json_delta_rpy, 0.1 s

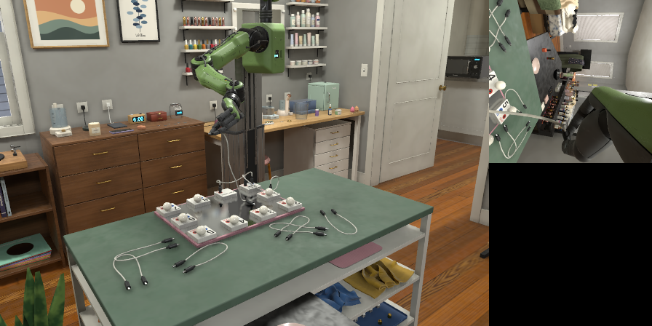R 404 -766 1138, -20 -82 -53, 95 -30 11, 1, tips 13 36 124, 16 59 124, 7 45 65, -10 42 59. Base. Camera 1286 -1674 1415, -61 73 -29, 77 64 -2

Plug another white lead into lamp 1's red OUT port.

{"arm": {"grip": 0.00}}
